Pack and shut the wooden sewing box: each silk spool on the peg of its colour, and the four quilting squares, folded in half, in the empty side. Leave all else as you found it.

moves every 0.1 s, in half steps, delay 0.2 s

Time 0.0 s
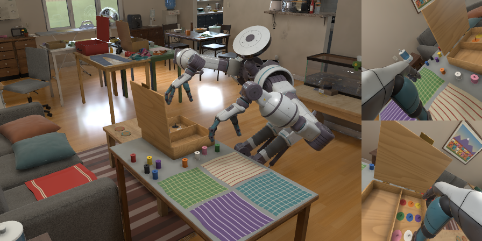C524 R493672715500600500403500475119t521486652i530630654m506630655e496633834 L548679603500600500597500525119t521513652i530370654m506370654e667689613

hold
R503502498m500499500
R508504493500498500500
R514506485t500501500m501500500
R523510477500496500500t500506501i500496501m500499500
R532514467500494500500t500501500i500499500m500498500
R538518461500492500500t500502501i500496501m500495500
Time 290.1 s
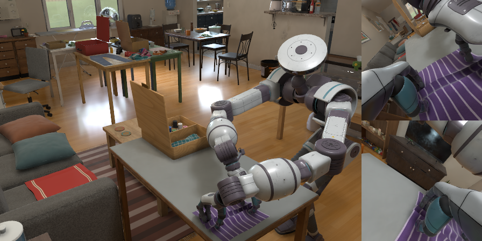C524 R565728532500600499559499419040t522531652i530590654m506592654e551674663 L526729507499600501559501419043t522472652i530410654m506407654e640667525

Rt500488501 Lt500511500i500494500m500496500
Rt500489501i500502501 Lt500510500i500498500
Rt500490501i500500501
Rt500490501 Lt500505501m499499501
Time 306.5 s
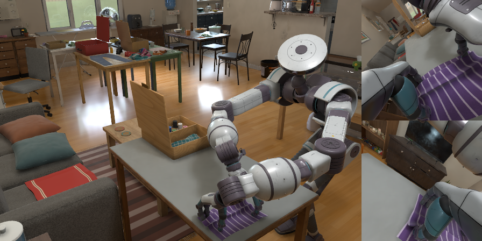C524 R566728531500600499559499419069t521514653i530603654m506604654e552674662 L526729507499600500559501419068t522486653i530397654m505398654e640666525

Rt501495501i500507500m500505501 Lt500506499i500494500m501496500
Rt501495500i501507499m500506500 Lt500503500i500493500m501495500
Rt501495500i500501500 Lm501495500
Rt500501499i500497500m500501500 Lt500499500i500495500
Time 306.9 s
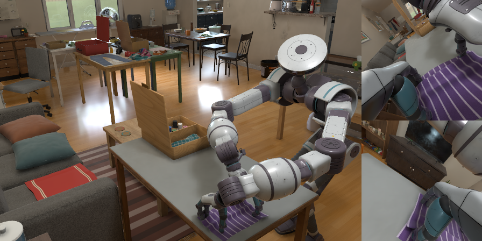C524 R566728531500600499559500419082t521507654i530611655m506607654e552674662 L526730507499600501559501419081t521494653i530392655m506393654e640666525

Rt500508500i500492501m500496500 L500504500t500498500m500498501
Rt500515500i500490501m500492500 Lt500495500i500501500m499500500
Rt501517500i500490500m500491500 Lt500491500i500506500m499503500
Rt500512500i500493500 Lt500488500i500510500m500505500
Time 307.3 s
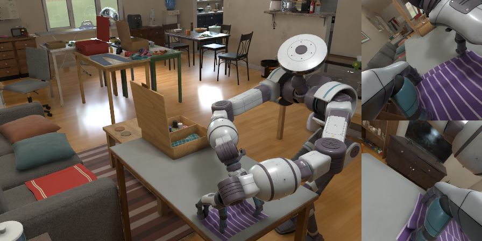C524 R566728531500600499559499419082t522507653i530609655m506610654e552674662 L526730507499600501559501419085t521494653i530388655m507390654e640666525

Rt500505500i500497500m500499500 Lt501491500i500507500m500504500
Rt500497500i500504500m500504500 Lt500499500i500501500m500499500
Rt500491500i500508500m500509501 Lt500508500i500495500m500495500
Rt500488500i500510500m500509501 Lt500510500i500494500m500494500
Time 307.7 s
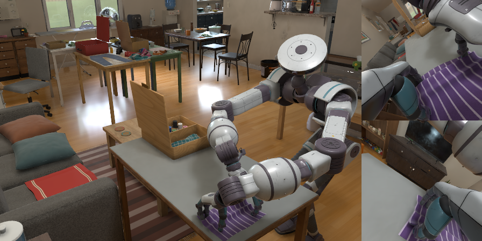C524 R565728531500600500559500419065t522516654i530601655m506602654e552674662 L526729507499600500559501419070t521485653i530395655m506394654e640666525

Rt500487499i500509499m500506500 Lt500511500i500494500
Rt500490499i500504499m500507500 Lt500505500i500494500
Rt500497500i500501500 Li500495500
Rt500501500m500507500 Li500496500
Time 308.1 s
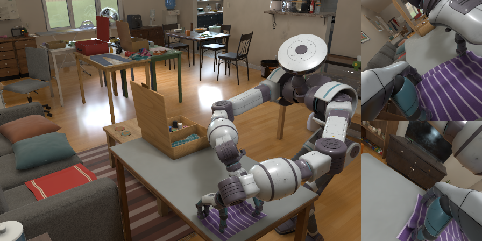C524 R565728531500600499559499419084t521505653i530612654m506607654e552674662 L527730507499600501559501419085t521495653i530391655m506389654e640666525

Rt500500501i500501501m500509501 Lt500503500i500494499m500496500
Rt500499500i500502500m500510501 Lt500504500i500494499
Rm500509501 Lt500504500i500497500m500495501
Rm500509501 Lt500503500i500501501
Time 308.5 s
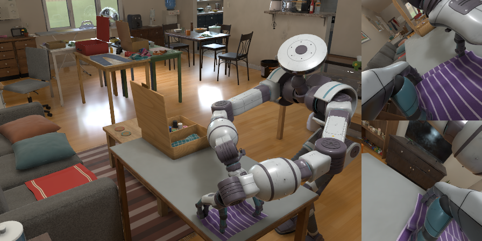C524 R565728531500600499559499419089t521502653i530612655m506611654e552674662 L526730507499600501559501419088t521496653i530386655m506389654e640666525

Rt500496500i500504500m500511500 Lt500504500i500501501m500493501
Rt500497500 Lt500502500i500499500m500492500
Rm500509500 Li500499500m499492500
Lm499493500
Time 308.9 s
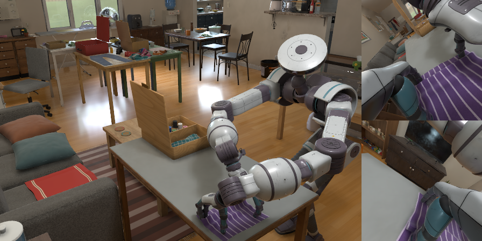C524 R565728531500600499559499419097t521500653i530616655m506618655e552674662 L527729507499600501559501419097t521502653i530384655m506385655e640666525

Rt500496500i500503500m500507500 Lt500503500i500497500m499491500
Rt500495500
Rt500495500 Lt500502500
hold
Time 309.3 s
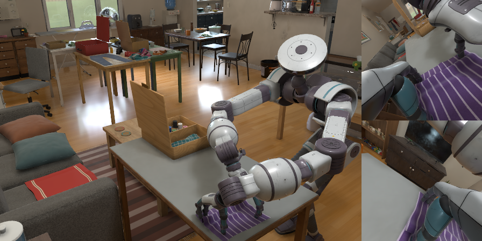C524 R565728531500600499559499419104t521497653i530619655m506623655e552674662 L527730507499600501559501419104t521503653i530381655m505378655e640666525

Rt500495500i500503500m500506500 Lt500503500i500497500m500494500
hold
hold
Rt501499500i500499500 Lm501498499
Rt500505501i500496501m500499500 Lm501499499
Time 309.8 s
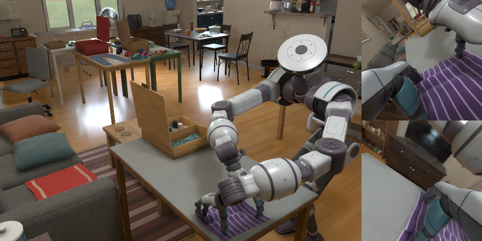C524 R566728531500600499559499419113t521491653i530623655m506627655e552674662 L527730507499600501559501419111t521507653i530377655m505373655e640666525

Rt500511502i499493501m500496500 Lm501500500
Rt500515503i499491502m500494501 Lm500501500
Ri500494501 Lm500502500
Rt501508501i500498500m500496500 Lt501503500i500496500m500500501
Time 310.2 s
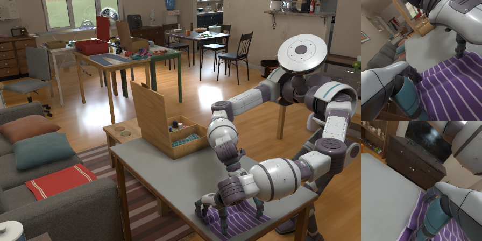C524 R565728531500600499559499419109t521494654i530620655m506627654e552674662 L526730507499600500559501419113t521508653i530377655m506372654e640666525

Rt501499500i500504500m500499500
Rt501491498i500510499m500502500 Lt501503499
Rt501489498i500511499m500503500 Lt500501500
Rt501488497i500508498m500504500
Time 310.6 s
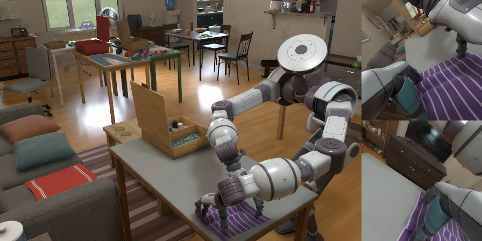C524 R565728531500600499559500419099t521500655i530616656m506623655e552674662 L526730507499600501559501419117t522510653i530373654m506373655e640666525

Rt500492497i500503499m500505499
Rt500497499i500501500 Lt500499500
Rt499500500m500505499
Rt500502501i500499500m500505500 Lm500500499
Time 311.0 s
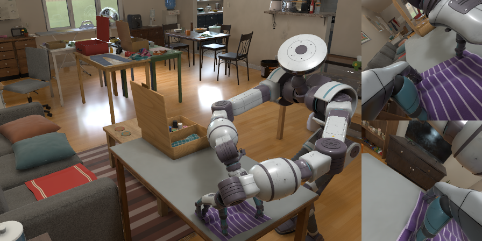C524 R565728531500600499559499419116t522489653i530627654m506624655e552674662 L526730507499600501559501419118t522511653i530373654m506373655e640666525

hold
hold
hold
Ri501505498
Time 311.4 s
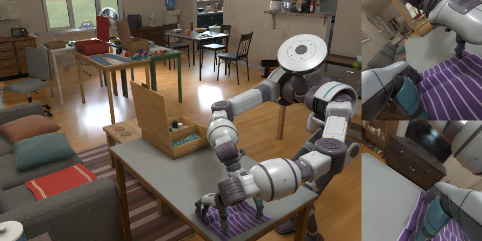C524 R565728531500600499559499419117t522489653i529623656m506628654e552674662 L526730507499600501559501419117t522511653i530373654m506373654e640666525

R500504500499500498500t500502500 L500502500499500498500
Ri501506498 L500502500498500497500m499501501
R498504501498500497500i500507497m500499500 L498502501
R497502502495500496500t500503501i500507497m500498500e493504509 L497502502496500498500
R496502505495500496500i500504498m500497500 L497502502496500498500
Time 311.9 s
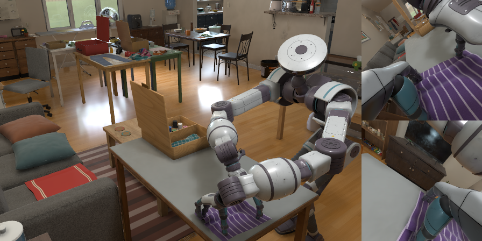C524 R565728531501600498559498419118t521488652i530623656m506629654e552675663 L526730507500600500559500419117t522510653i530373654m506373654e640666525

R492504510496500498500t500504501i500502499 L492504507496500498500m500500501
R488506512 L490504511
R486506515t501501500 L488506514
R485506518 L487506517m500496500
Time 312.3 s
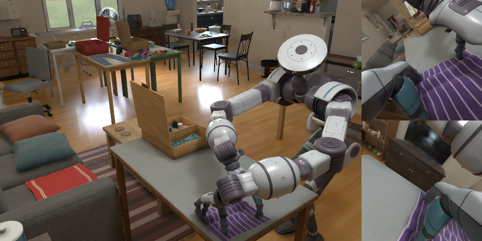C524 R565727532502600496559495419112t521492653i530622656m506627654e550675665 L526729508501600499559499419116t522510653i530373654m506376655e639666525

R483508519t502496499 L487506517m500494499
R482506517t502495498 L487506517m500493499
R484506516t502495498 L486506515m500493499
R486506515t501499499 L486506515m500494500
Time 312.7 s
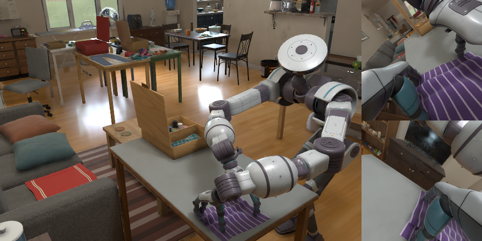C524 R563727535502600496559495419108t521495654i530621656m506627654e549675668 L524729511501600499559499419115t522510653i530373654m506377655e639666526

R485504518t501502501 L486506515m500494500
R485506518t501502501 L487504517
R485506518 L488506514
R488506514t500499500e491502517 L489506513
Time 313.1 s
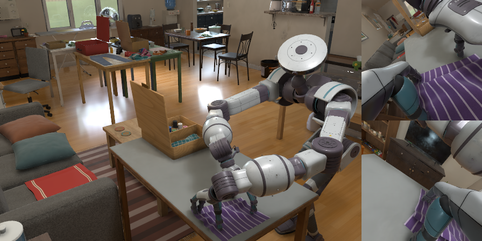C524 R560727539502600496559495419108t523496653i530621656m506627654e547676672 L522729514501600499559499419117t522510653i530373654m506373655e637666527

R490508511e492500514 L492506510m499497500e493492504
R492508507 Lm499497500
Rt500497500
R493508504 L497506502
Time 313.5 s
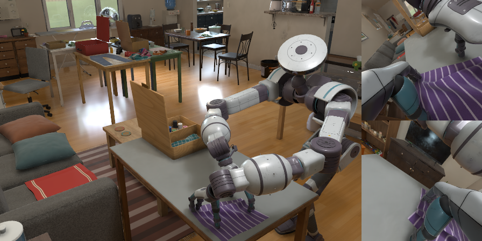C524 R559727541502600496559495419104t523499654i530621656m506627654e546675673 L520729516501600499559499419117t522510653i530373654m506373654e636666527

Lm500497500
hold
Rt500495499
R495508503 Lm499497499
R495506503
R497500502i500505498m500499500
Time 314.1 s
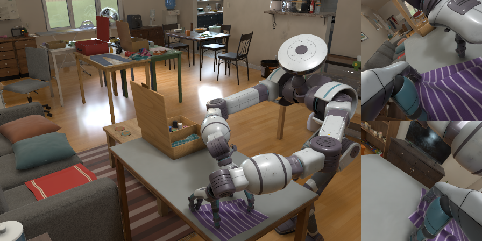C524 R559727541502600496559496419103t523500654i530621656m506627654e545675673 L520729516501600499559499419117t522510653i530373654m506373655e636665527

R497494502
R497486499t499496500i500504498m500497500 Lm500497500
R497482495i500502499
R498484489499500498500t499500499i500504498m500496500 Lm500497501
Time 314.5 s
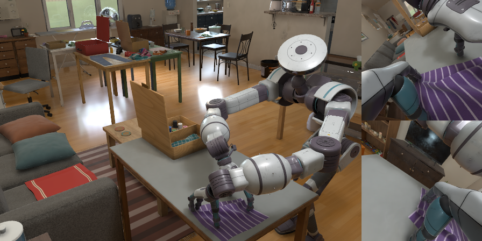C524 R558727541503600496559495419107t523496654i529621656m506626654e545675674 L520729516501600499559499419117t522510653i530373654m506374654e636665527

R500490484496500498500i500503498m500496500
R500496481t499503499i501501498m500494500
R499498482496500498500t500501500i501503498m500499500
R498496480t500507501i500503499m500497500 Lm499497500
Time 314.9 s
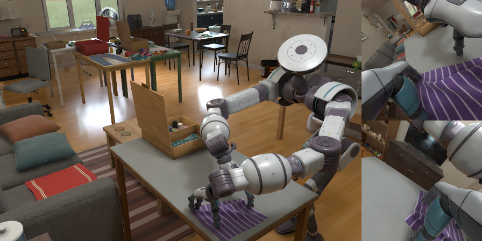C524 R558723539504600494559493419104t522496653i529619657m506621654e546674673 L520729516501600499559499419117t522510653i530373654m506373655e636665527

R499496479t500503500i500504499
R499498479499500498500t500505500i500499499m500494500e510492485
R499500482496500498500t500503499i500494499m500494500e505490488
R500504484t500503500i500491500e504490491
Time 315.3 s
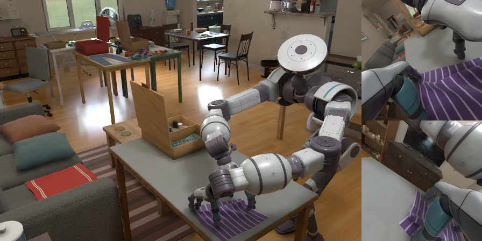C524 R558723535505600493559491420099t522501653i530622655m506618654e548675669 L520729516501600499559499419117t522510653i530373654m506374655e636665527

R504514486t500505500i500498500e506494490 Lm499497500
R505518488t500510501i500496501m500496500e506496490
R502518492t500499500i500497500m500500501
R501516497t500497500
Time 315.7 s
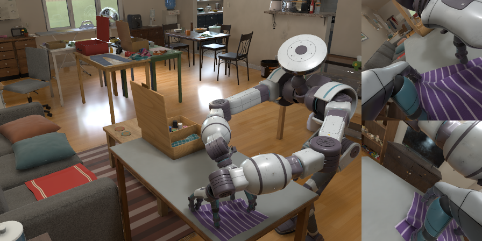C524 R559724532506599491559490420086t522507653i530616655m506612654e549673666 L520729516501600499559499419117t522510653i530373654m506373655e636665527

R502512499m500502500
R500508500
R499506498
Rt500498500
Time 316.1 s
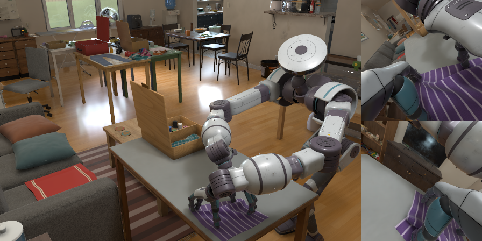C524 R559726531506599492559490420087t521505653i530612655m506612655e550674666 L520729516501600499559499419117t522510653i530373654m506374655e636665527

Rt500498500
Lm500496500
hold
R498506501
hold
Rt500498500
R497506502
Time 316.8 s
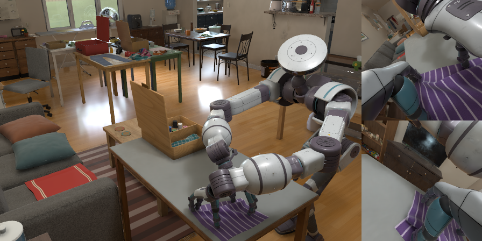C524 R559726531505600492559490420087t521504653i530612655m506612654e550674665 L520729516501600499559499419117t522510653i530373654m506373655e636665527

R495506508
R493506511
R492506514t501496499
R490506515
R491506517 Lm500497499
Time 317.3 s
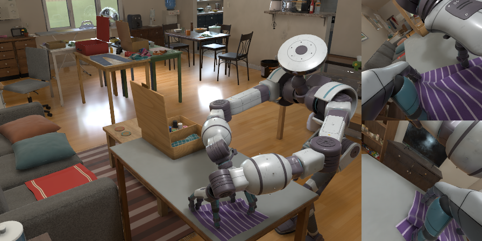C524 R559726532505600492559490420086t521505654i530612655m506612654e549674666 L520729516501600499559499419117t522510653i530373654m506373655e636665527

R491504517t501495500
R491504517
R490504518
R490504518t501496500 Lm499497500
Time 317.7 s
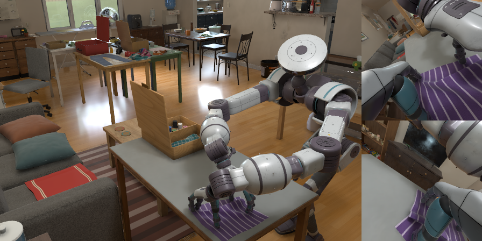C524 R558726535505600492559490420087t521504653i530612655m506612654e547674669 L520729516501600499559499419117t522510653i530373654m506373654e636665527

R491504517e491498517
R490504515t501497500e491498517 Lm499497501
R490504515e491500517
R490504515t501499500e492504518 Lm500498501
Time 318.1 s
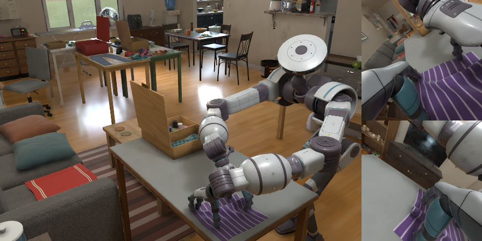C524 R556726538506599492559490420089t521503653i530612655m506612654e546674673 L520729516501600499559499419117t522510653i530373654m506373654e636665527

R490506515
R489506513
R491506512t501498500
R492506510 Lm500498500
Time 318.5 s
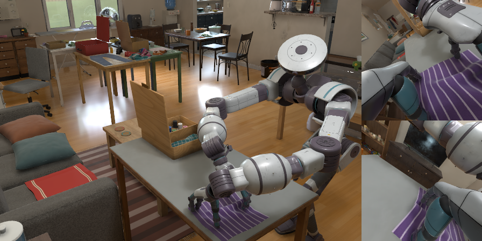C524 R555726541505599492559490420088t522504653i530612655m506612654e544674676 L520729516501600499559499419117t522510653i530373654m506373655e636665527

Rt501497499
hold
R497506502
Rt500495500
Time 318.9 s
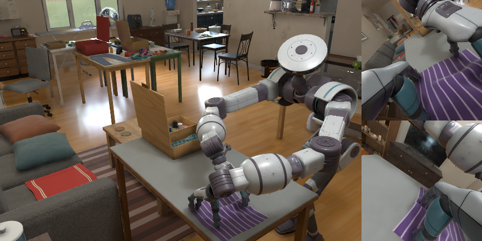C524 R554726543505600492559490420087t522505653i530612655m506612654e543674677 L520729516500600499559499419117t522510653i530373654m506373655e636665527

Rt500495500
R498504501
Rt500495500 Lm500499500
R497504502
R494504506
R492506510
R490504511
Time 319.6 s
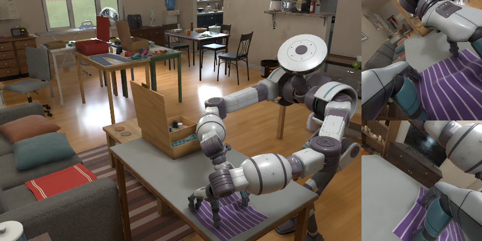C524 R554726543506600492559490420089t522503653i530612655m506612654e543674678 L520729516500600499559499419117t522510653i530373654m506373655e636665527

R489504513t500496499 L499504498
R490500511 L499500498t500499501i500502500m500501500
R494492506 L498494501
R498484501t500499500 L500490500t500497501i500502500m500503500
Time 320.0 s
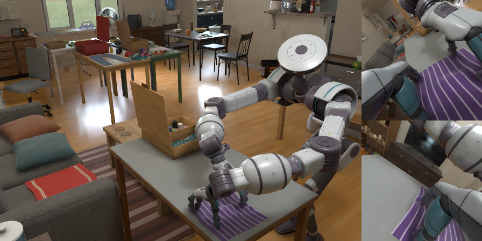C524 R552726545506599492559490420089t522502653i530612655m506612654e542675680 L520729516501600499559499419117t522510653i530373654m506373654e636665527

R503480498t500502500 L501486497t500495501m500501500
R506486494t500504501m500499500 L504488495t500491501i500504501m500502500
R512494488503500501500t500508501i500497500m500498500e505484485 L504494495t500498500i500503500m500503500
R514500485504500502500t500502500i500501500m500499500 L503500494t499498499i500504500m500505500
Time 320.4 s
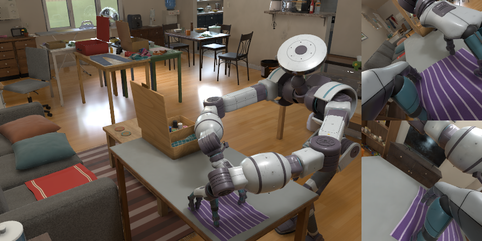C524 R552724546506599491559490420092t521500653i530612655m506612654e542674680 L520728516501600498559498419112t522508654i530376655m506375654e636664527

R518500483504500502500t500506500i500498500m500499500 L505500492503500501500t499500499i500503499m500505500
R519502484504500502500t499500500i500499500m500499500 L505500492t500497500i500504500m500505500
R516500484504500502500t500503500 L507500491t500496500i500504500m500505500
R516500484504500502500t500506500i500496500m500497500 L505500492t500495500i500505500m500505500
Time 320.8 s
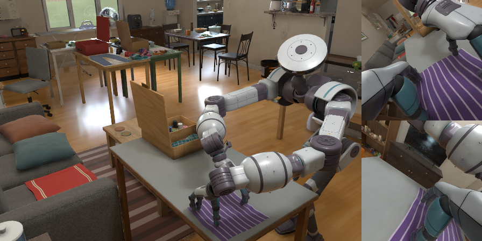C524 R555723543505600494559492420084t522507653i530611655m506611654e544671676 L521727515501600499559499419101t521502653i530381655m506380654e637664527

R516500484504500502500t500499500i500501500m500499500 L505500492501500502500i500504500m500505500
R518502483505500504500t500504500i500497500m500498500 L505500492t500496500i500505500m500505500
R516502484t500498500i500499500 L505500492t500499500i500501500m500501500
R519502484502500503500i500501500m500499500 L506498494t500495500i500504500m500501500
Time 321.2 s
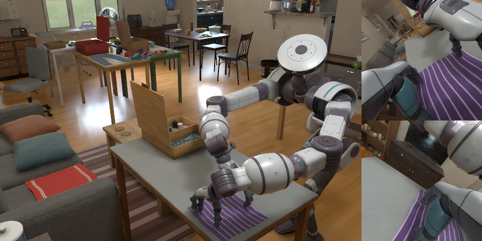C524 R558723539503600497559496419079t521509653i530609655m506609654e546669671 L522727513500600500559500419091t521497653i530387655m506386654e638665526

R515502486502500503500t500503500i500498500m500498500 L506500494501500502500t500499500i500501500m500501500
R513506487504500502500t499500500i500499500 L504502495t500497500i500504500m500505500
R510512489t500500499e507494489 L503506494t500496500i500504500
R504518495t500499500 L501510497t500499500i500501500m499500500
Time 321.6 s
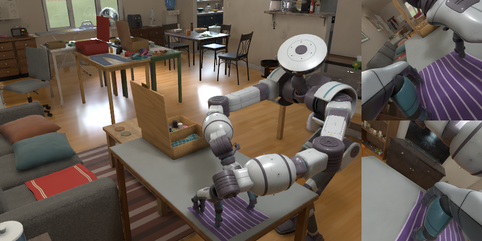C524 R561724537501600498559498419078t521509653i530608655m506608654e548669668 L523726512500600500559500419085t521494653i530390655m506388654e638665526

R500516500 L500512500t500494500i500504500m500501500
R498512501 L500512500t500499500i500501500m500502500
R500510500 L500510500t500498500i500502500m500501500
R500508500 L500510500t500501500i500499500m500502500
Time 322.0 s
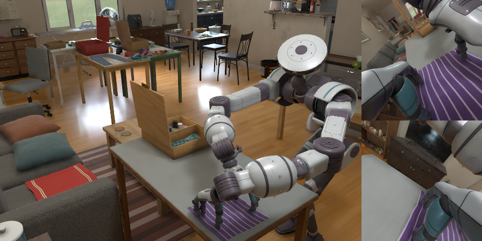C524 R562727536500600500559500419077t521510653i530607655m506607654e549669666 L523728512499600500559501419078t521490653i530394655m506391654e639666526

R500506500
R500506500 L500506500
hold
hold
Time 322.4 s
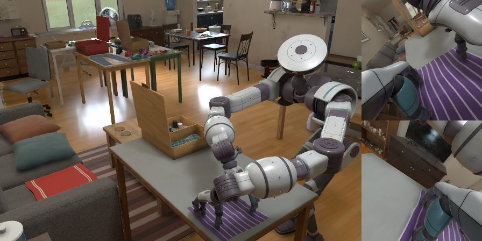C524 R562728536500600500559499419077t521509653i530606655m506606654e549670666 L523729512499600500559501419077t521490653i530394655m506393654e638667526

R498506501t500502500i500498500m500498500 L498506501
R498506504t501507500i500496500 Lt500493500i500504500m500502500
R496506505t501514500i500491500m500495500 L498506504t501486500i500509500m500505500
R496506505t501521498i500488499m500493499 L496506505t501480498i500513499m500507499
R496506505t501520498i500488499m500492499 L494506506t501481498i500512499m500508499
R498506504t501518498i500488499m500491500 L496506505502500499500t501483497i500512498m500509499
R496506505i500490499m500492500 L498504504t500490499i500510499m500508500
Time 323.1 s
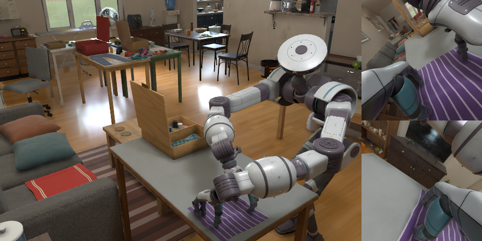C524 R562728536500600500559500419063t521518653i530599655m506602654e548670667 L523729512499600500559501419062t522481653i530401655m506398654e638667526

R496506505t500503500m500493500 L498504504t500496500i500507500m500507500
R494506506i500494500m500495500 L494504506t500501501
R494504506t500498501 L494504506t500501501m500503501
R494504506t499495501i500499500m500499500 L494504506t499503501i500498501m500501501
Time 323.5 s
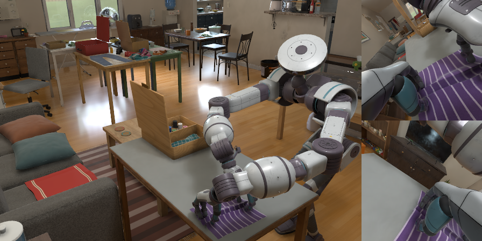C524 R561728537501600499559499419036t522535651i529590654m506592654e548670668 L522730513500600501559501419037t522467651i530413653m506407653e638667526

R494506506t499494501i500501500 L494504506t499504501i500497501
R496506505t499493501i500503501m500501501 L494506506t499504501i500497501
R496506505t499492501 L496506505t499504500i500497500
R496506505t499492501i501502501 Lt499503500i500497500m500499500
